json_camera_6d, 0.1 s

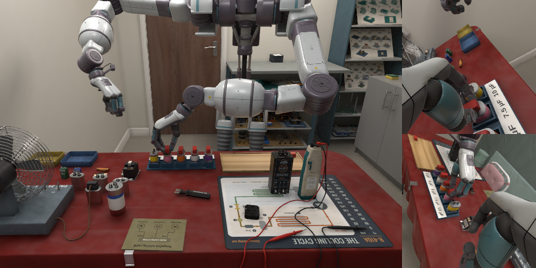R -375 -79 1223, 0 92 38, 70 27 -66, 10, tips 24 37 133, 26 80 136, 8 54 93. L -140 55 1172, -1 92 39, 100 -3 8, 12, tips 22 -42 153, 34 -74 154, 10 -75 154. Base. Camera 600, -1 -92 -39
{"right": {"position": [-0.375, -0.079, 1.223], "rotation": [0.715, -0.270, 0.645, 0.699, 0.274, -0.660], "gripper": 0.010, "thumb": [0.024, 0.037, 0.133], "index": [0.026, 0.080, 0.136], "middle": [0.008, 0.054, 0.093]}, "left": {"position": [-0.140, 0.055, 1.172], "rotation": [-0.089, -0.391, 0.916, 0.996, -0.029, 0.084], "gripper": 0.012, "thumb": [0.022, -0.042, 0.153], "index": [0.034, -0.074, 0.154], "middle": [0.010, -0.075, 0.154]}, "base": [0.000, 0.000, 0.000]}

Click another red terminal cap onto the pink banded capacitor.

{"right": {"position": [-0.375, -0.079, 1.223], "rotation": [0.715, -0.270, 0.645, 0.699, 0.275, -0.660], "gripper": 0.010, "thumb": [0.024, 0.037, 0.133], "index": [0.026, 0.079, 0.136], "middle": [0.008, 0.054, 0.092]}, "left": {"position": [-0.141, 0.058, 1.173], "rotation": [-0.089, -0.392, 0.916, 0.996, -0.028, 0.085], "gripper": 0.000, "thumb": [0.027, -0.075, 0.139], "index": [0.031, -0.057, 0.148], "middle": [0.008, -0.058, 0.146]}, "base": [0.000, 0.000, 0.000]}
